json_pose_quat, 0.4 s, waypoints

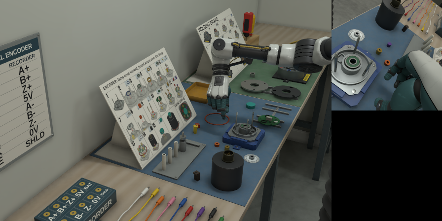R 358 -510 79, -16 7 -99, 39 92 0, 22, tips 15 21 124, 15 73 125, 6 43 74, -10 40 66, -21 39 59. Base. Camera 673 835 797, -6 -88 -46, -100 7 0
{"arm": {"position": [0.358, -0.510, 0.079], "rotation": [0.084, -0.196, -0.977, -0.019], "gripper": 0.022, "thumb": [0.015, 0.021, 0.124], "index": [0.015, 0.073, 0.125], "middle": [0.006, 0.043, 0.074], "ring": [-0.010, 0.040, 0.066], "little": [-0.021, 0.039, 0.059]}, "base": [0.000, 0.000, 0.000]}

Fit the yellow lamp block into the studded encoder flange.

{"arm": {"position": [0.357, -0.511, 0.079], "index": [0.015, 0.072, 0.125], "ring": [-0.010, 0.040, 0.065], "little": [-0.022, 0.039, 0.059]}, "base": [-0.029, -0.046, 0.108]}
